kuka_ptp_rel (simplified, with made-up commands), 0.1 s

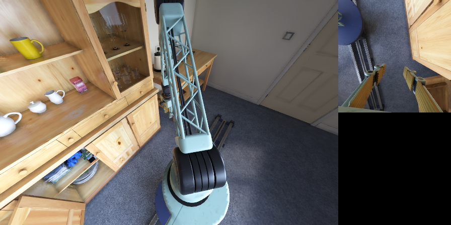R joints 42 54 122 -92 2 -23, 501 -447 725, 2 -7 -100, 95 -31 4, 70. Torso joints 157. Camera 28 148 1584, 41 -53 -74, -79 -61 0

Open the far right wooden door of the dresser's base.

PTP_REL {A1 -0.83, A2 0.10, A3 0.17, A4 3.56, A5 -1.67, A6 0.93}
